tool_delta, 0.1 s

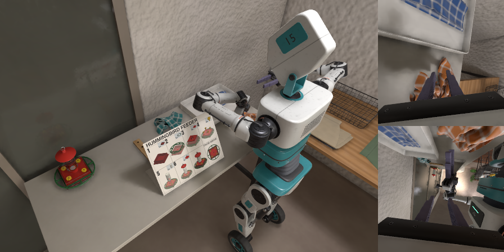R 461 870 1299, -84 0 -54, 54 0 -84, 45. L 364 1050 1220, 28 85 44, 46 -53 71, 34. Base. Camera 1120, 0 69 72, 100 0 0

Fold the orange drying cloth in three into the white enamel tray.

R500500500 L501501517500500500500
